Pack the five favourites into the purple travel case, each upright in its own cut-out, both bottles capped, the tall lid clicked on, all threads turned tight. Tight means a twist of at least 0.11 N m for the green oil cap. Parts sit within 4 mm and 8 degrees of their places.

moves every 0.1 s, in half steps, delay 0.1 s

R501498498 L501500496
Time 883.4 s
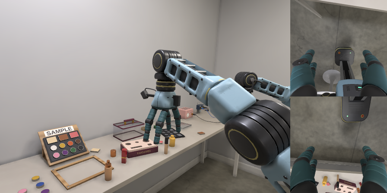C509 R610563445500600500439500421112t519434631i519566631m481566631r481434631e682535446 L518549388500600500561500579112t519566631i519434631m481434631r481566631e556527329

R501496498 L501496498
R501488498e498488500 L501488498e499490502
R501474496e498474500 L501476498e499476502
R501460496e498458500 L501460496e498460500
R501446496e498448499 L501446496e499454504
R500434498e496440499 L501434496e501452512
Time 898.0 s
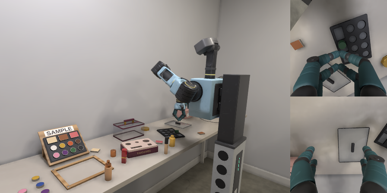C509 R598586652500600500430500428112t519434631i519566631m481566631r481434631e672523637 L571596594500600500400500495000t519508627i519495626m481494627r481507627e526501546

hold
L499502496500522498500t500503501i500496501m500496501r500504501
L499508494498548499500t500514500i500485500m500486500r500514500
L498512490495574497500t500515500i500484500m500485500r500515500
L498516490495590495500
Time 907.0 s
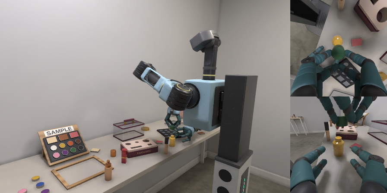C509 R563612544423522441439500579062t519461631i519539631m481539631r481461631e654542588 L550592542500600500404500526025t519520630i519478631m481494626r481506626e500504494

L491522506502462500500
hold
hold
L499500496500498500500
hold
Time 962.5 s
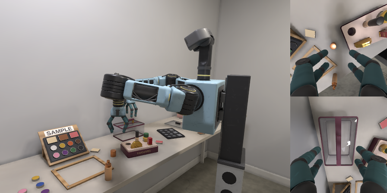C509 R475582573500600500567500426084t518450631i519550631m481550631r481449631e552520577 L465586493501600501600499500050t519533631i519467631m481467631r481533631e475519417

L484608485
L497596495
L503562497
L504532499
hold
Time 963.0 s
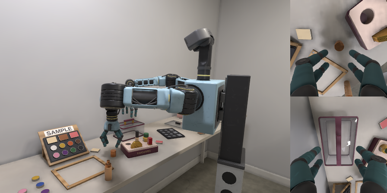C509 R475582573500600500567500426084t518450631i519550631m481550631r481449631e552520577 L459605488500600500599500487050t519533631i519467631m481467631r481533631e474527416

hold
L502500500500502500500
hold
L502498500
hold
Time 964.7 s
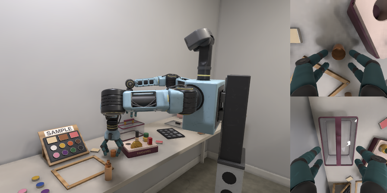C509 R475582573500600500567500426084t518450631i519550631m481550631r481449631e552520577 L460617488500600500599500487050t519533631i519467631m481467631r481533631e474532419

L502504500t500487500i500512500m500512500r500488500
Lt500494500i500511500m500511500r500490500
L502502500502502501500t500495500i500505500m500505500r500495500
Lt500494498i500507498m500506498r500495498
L502500500t500483494i500521492m500519492r500481492
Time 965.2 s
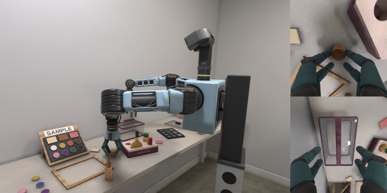C509 R475582573500600500567500426084t518450631i519550631m481550631r481449631e552520577 L460617488500600500599500487028t519522632i519478632m481481631r481519631e474532419

L502500500500500500500t500476489i500534483m500530484r500470484
Lt500475488i500537480m500528484r500472484
Lt500476489i500536481m500518489r500482490
L501496498t500478491i500534484m500515492r500485492
L503476485t500480492i500533485m500514493r500487493e500482490
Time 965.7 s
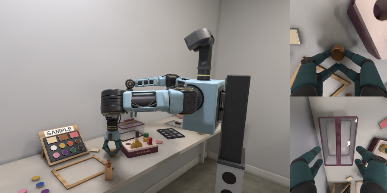C509 R475582573500600500567500426084t518450631i519550631m481550631r481449631e552520577 L460617488500600501599500487025t519518630i519478631m481495626r481505625e474533419

L503454469t500481493i500531486m500512494r500488494
L504438439t500482493i500530487m500511494r500489495
L508434412t500482494i500529488m500510495r500490496
L508436387t500483494i500527489m500509496r500491496
L507438375t500484494i500526489m500508496r500492496
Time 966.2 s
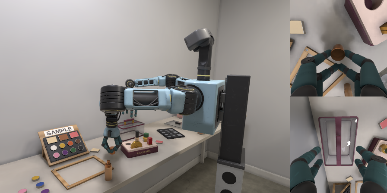C509 R475582573500600500567500426084t518450631i519550631m481550631r481449631e552520577 L460609481499600501599501487025t519519631i519478631m481495626r481506626e475528409

L508440371t500485495i500524491m500506497r500494497
L508442371t500486496i500522492m500505498r500495498
L508442371t500487496i500521492m500504498r500496498
L508442369t500487496i500520493m500503499r500497499
L508446369t500489496i500518493m500502499r500499499
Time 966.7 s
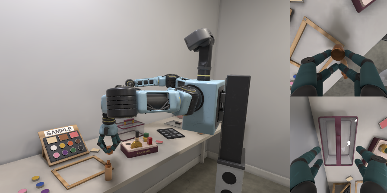C509 R475582573500600500567500426084t518450631i519550631m481550631r481449631e552520577 L461597455499600502599501487025t519519631i519478631m481494627r481506627e488526383

L509454374t500490497i500517495m500500499r500501500
L509480397i500516495m500499500
L506508422
L504518456t500489496i500519493m500502499r500498499
L503512479i500520493m500504499r500497499
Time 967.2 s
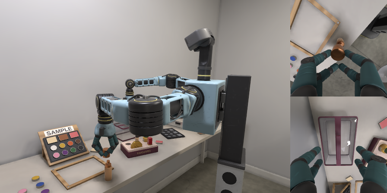C509 R475582572500600501567500426084t518450631i519550631m481550631r481449631e552520577 L462590432500600502599501487026t519519631i519477631m481493627r481508627e505531367

Lt500488497
Lt500488496i500521492m500504498r500496498
hold
Lt500489496i500519493m500502499r500498499
Lt500489497i500518494m500501500r500499500
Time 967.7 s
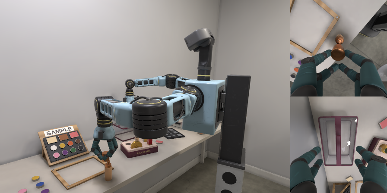C509 R475582572500600501567500426084t518450631i519550631m481550631r481449631e552520577 L462592429500600501599500487026t519519631i519478631m481494627r481507627e507532366

Lt500490497i500517494m500501500
L503498503
Lm500501500r500499500
Li500516495m500500499
Lt500490497m500499500r500501500
Lt500491497i500515495
hold
Lt500490497i500517495m500501500r500499500
L505500505t500488497i500519494m500503499r500496499
L508504515t500488496i500520493m500504498r500496498
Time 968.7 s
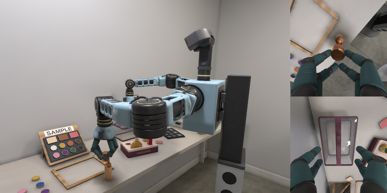C509 R475582572500600501567500426084t518450631i519550631m481550631r481449631e552520577 L462592429500600501599500487026t519520631i519477631m481492627r481508627e507532366

L511506522i500519494m500503499r500497499
L513506528t500490497i500517495m500501500r500500499
L510510524499500502500t500491497i500515495m500499500r500502500
L508520517t500492498m500498501r500502501
L504530509i500514496r500502501
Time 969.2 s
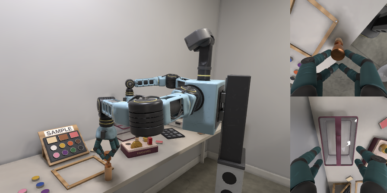C509 R475582573500600501567500426084t518450631i519550631m481550631r481449631e552520577 L464593433500600500599500487026t519519631i519477631m481493627r481508627e504531368

L505534503t500491497i500516495m500499500r500500501
L502536501r500499500
L502536500i500515495r500499500
L502530500
hold
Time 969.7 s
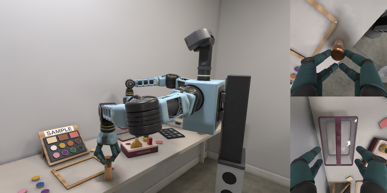C509 R475582572500600501567501426084t518450631i519550631m481550631r481449631e552520577 L464600434499600500599501487026t519520631i519477631m481492627r481509628e503531369

Li500517494m500501499r500499499
Lt500489496i500519493m500504498r500496498
Lt500487496i500522492m500506498r500494497
Lt500486496i500525491m500508497r500493497
Lt500488496i500520493m500506497
Lt500496499i500507498m500501499r500498499
L502502500t500501500i500499500m500498500r500502500
L502500500t500503500i500497500m500496500r500504500
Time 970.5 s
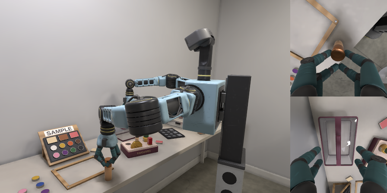C509 R475582573500600501567500426084t518450631i519550631m481550631r481449631e552520577 L464602434499600500599501487027t518520631i519477631m481493626r481507627e503532369

L502498501t500505500i500495500m500494501r500506501
Lt500510500i500490500m500484503r500516503
L504492501t500507500i500494500m500483504r500516503
L504478499i500499500m500486503r500514503
L502464500m500491502r500509502
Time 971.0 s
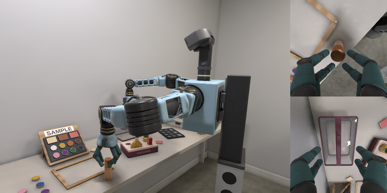C509 R475582572500600501567500426084t518450631i519550631m481550631r481449631e552520577 L464602434499600500599501487044t518529631i519469631m481481629r481520629e503532369

L502454501
L503454503
L503466503m500498500
L502480501r500501500
hold
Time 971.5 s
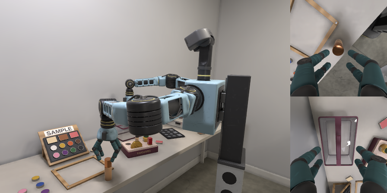C509 R475582573500600501567500426084t518450631i519550631m481550631r481449631e552520577 L464594434499600500599501487043t518530631i519470631m481472631r481528631e504531369

hold
hold
L502500500t500495500i500505500m500505500r500495500
L502500500500500498500
L502502500t500495500i500505500r500495500
L502502500t500495500i500505500m500505500r500495500
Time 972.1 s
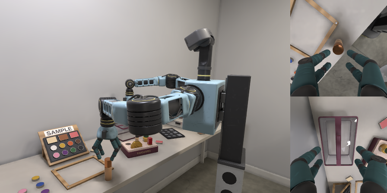C509 R475582572500600501567500426084t518450631i519550631m481550631r481449631e552520577 L464594434499600500599501487036t518526631i519473631m481474631r481526631e503531369

L502504500t500495500i500505500m500505500r500495500
Lt500495500i500505500r500495500
L502502500t500495500i500505500m500505500r500495500
L502502500t500495500i500505500m500504500r500495500
L502502500t500495500i500505500m500504500r500495500
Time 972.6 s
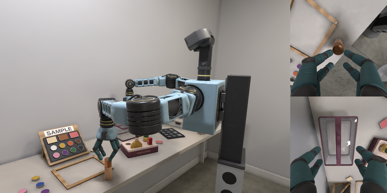C509 R475582572500600501567500426084t518450631i519550631m481550631r481449631e552520577 L464594434500600500599500487022t518519631i519480631m481480631r481519631e503531369

L502502500t500495500i500505500m500504500r500495500
L502502500t500495500i500505500m500504500r500495500
L502504500t500495500i500505500m500504500r500495500
L504510501t500495500i500505500m500504500r500495500
L504514501t500495500i500505500m500504500r500495500
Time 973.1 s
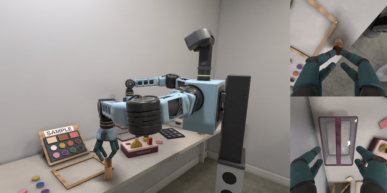C509 R475582573500600501567500426084t518450631i519550631m481550631r481449631e552520577 L464595434500600500599500487007t518511631i519487631m481486631r481512631e503531369

L504520501t500495500i500505500m500504500r500495500
L502522500t500496500i500505500m500504500r500495500
L502526500i500504500m500504500
L501532498m500504500
Lm500505500
